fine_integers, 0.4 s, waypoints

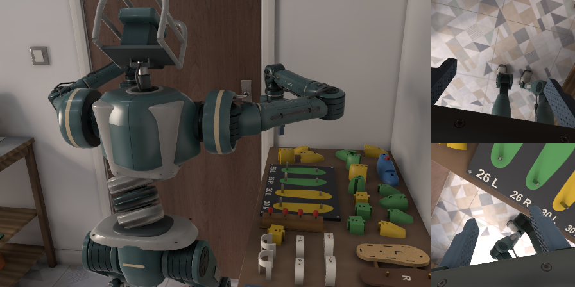R 422 -328 192, 0 0 -100, -70 -71 0, 64. L 491 229 228, 0 0 -100, 0 -100 0, 110. Base. Camera -1069 -447 716, 91 21 -36, 21 -98 -4
42248,-32845,19230,-29048,11873,60,6429,49054,22897,22768,31408,2,-3,11000,0,0,0

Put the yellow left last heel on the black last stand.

42907,-47936,16305,-25637,18157,12,6429,49054,22899,22763,31414,0,-3,11000,1,9,-1
